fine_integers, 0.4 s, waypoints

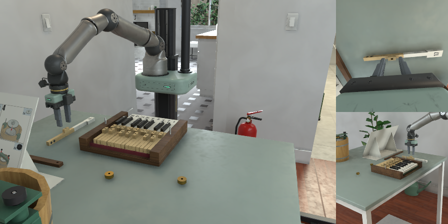R 713 -98 59, 0 0 -100, -100 1 0, 38. Base. Camera 1495 648 464, -87 -34 -34, -36 93 0
71277,-9800,5870,22085,-22320,-22,3805,0,0,0

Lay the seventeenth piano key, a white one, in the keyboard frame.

71265,-9865,3464,22075,-22326,-27,3805,0,-7,0
